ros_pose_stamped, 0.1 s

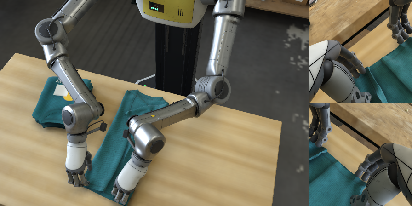R 818 -77 839, 0 12 -99, 99 12 1, 38, tips 14 24 134, 24 78 135, 6 78 135, -11 78 131. L 823 63 841, -1 -12 -99, -97 23 -1, 38, tips 14 -23 134, 25 -77 136, 6 -77 135, -11 -79 131. Base. Camera 1201 299 1908, -57 -19 -80, -31 95 0
right_pose: {position: {x: 0.8180, y: -0.0772, z: 0.8393}, orientation: {x: -0.662, y: -0.747, z: -0.046, w: 0.041}}
right_gripper: {position: 0.0380}
right_thumb: {thumb_x: 0.0142, thumb_y: 0.0237, thumb_z: 0.1338}
right_index: {index_x: 0.0245, index_y: 0.0778, index_z: 0.1354}
right_middle: {middle_x: 0.0064, middle_y: 0.0779, middle_z: 0.1354}
right_ring: {ring_x: -0.0115, ring_y: 0.0784, ring_z: 0.1312}
left_pose: {position: {x: 0.8230, y: 0.0630, z: 0.8406}, orientation: {x: 0.621, y: -0.782, z: 0.043, w: 0.043}}
left_gripper: {position: 0.0379}
left_thumb: {thumb_x: 0.0141, thumb_y: -0.0233, thumb_z: 0.1339}
left_index: {index_x: 0.0248, index_y: -0.0774, index_z: 0.1356}
left_middle: {middle_x: 0.0064, middle_y: -0.0774, middle_z: 0.1353}
left_ring: {ring_x: -0.0111, ring_y: -0.0786, ring_z: 0.1309}
base: {forward: 0.0000, left: 0.0000, turn_left: 0.000}

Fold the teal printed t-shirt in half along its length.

right_pose: {position: {x: 0.8187, y: -0.0764, z: 0.8352}, orientation: {x: -0.662, y: -0.747, z: -0.046, w: 0.040}}
right_gripper: {position: 0.0382}
right_thumb: {thumb_x: 0.0145, thumb_y: 0.0234, thumb_z: 0.1337}
right_index: {index_x: 0.0244, index_y: 0.0778, index_z: 0.1354}
right_middle: {middle_x: 0.0065, middle_y: 0.0779, middle_z: 0.1355}
right_ring: {ring_x: -0.0115, ring_y: 0.0779, ring_z: 0.1312}
left_pose: {position: {x: 0.8254, y: 0.0630, z: 0.8364}, orientation: {x: 0.621, y: -0.781, z: 0.044, w: 0.041}}
left_gripper: {position: 0.0382}
left_thumb: {thumb_x: 0.0143, thumb_y: -0.0233, thumb_z: 0.1339}
left_index: {index_x: 0.0250, index_y: -0.0772, index_z: 0.1358}
left_middle: {middle_x: 0.0064, middle_y: -0.0779, middle_z: 0.1353}
base: {forward: -0.0001, left: 0.0000, turn_left: 0.001}
